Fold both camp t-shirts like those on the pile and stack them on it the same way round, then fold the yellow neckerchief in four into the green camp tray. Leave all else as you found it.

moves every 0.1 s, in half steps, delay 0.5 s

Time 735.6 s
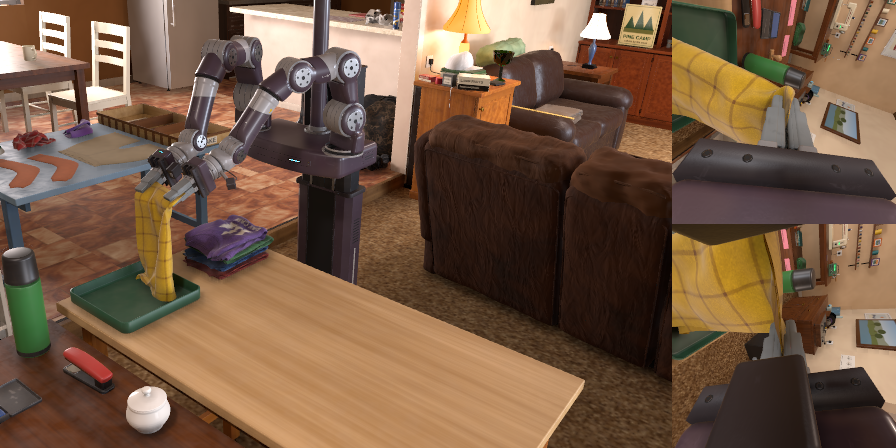C524 R375663650454541421476409467007e417585736 L399662633439540432476409467007e475590703

R489518486 L488518484
R490518483 L490518483
R488520484 L490520483
R488520484 L488518484
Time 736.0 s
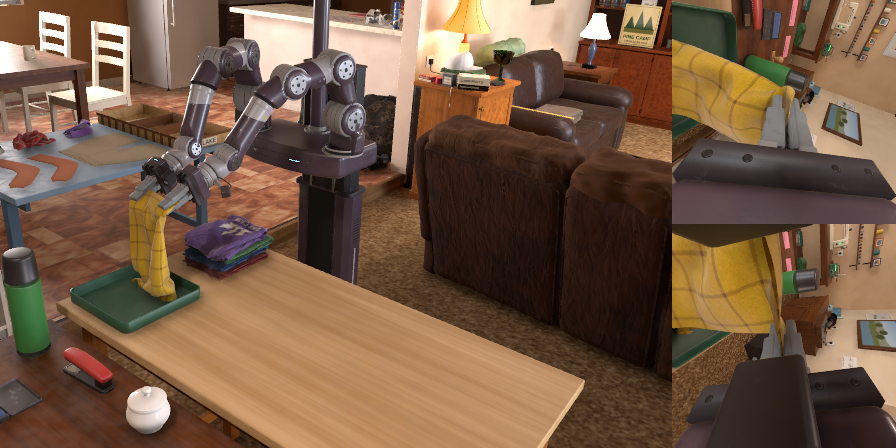C524 R371668645454541421476409467007e414591732 L396667629439541432476409467007e471596699

R488520484 L488520484
R489520486 L488520484
R489520486 L489520486
R488518484 L488518484
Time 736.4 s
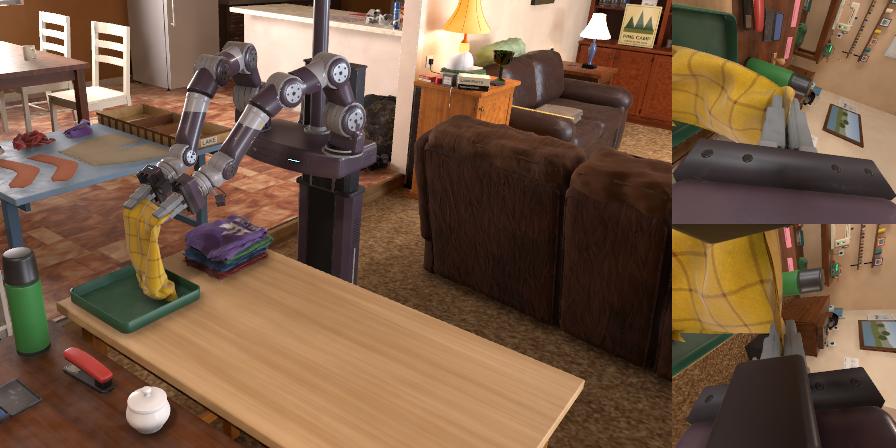C524 R369672642454541421476409467007e413595729 L393672625439541432476409467007e469600696

R487518485 L488520484
R487518485 L488520484
R489520486 L488518484
R489520486 L489518486
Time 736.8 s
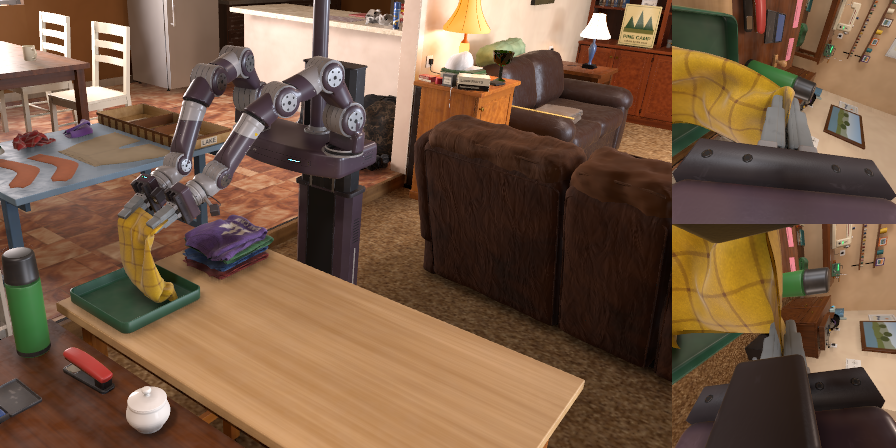C524 R366677638454541421476409467007e411601726 L390676621439540432476409467007e466605693

R489520486 L489518486
R488518484 L488518484
R488518484 L488518484
R488518484 L488518484
